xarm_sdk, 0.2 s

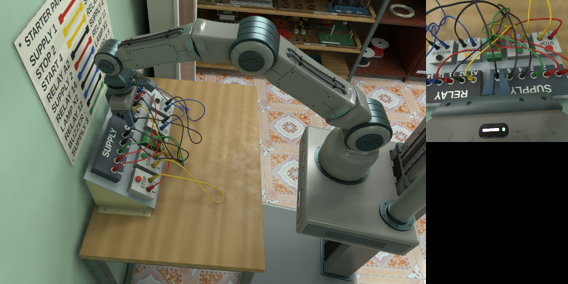R 704 35 969, -6 -1 -100, -15 99 0, 10. Base. Camera 366 653 1692, 9 -63 -77, -98 -20 6
arm.set_servo_cartesian([704.1, 34.9, 968.7, -179.8, -3.7, -171.5])
arm.set_gripper_position(77)
base.move(0.0, 0.0, 0.0)

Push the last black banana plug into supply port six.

arm.set_servo_cartesian([707.8, 35.2, 963.8, -179.8, -3.7, -171.5])
arm.set_gripper_position(0)
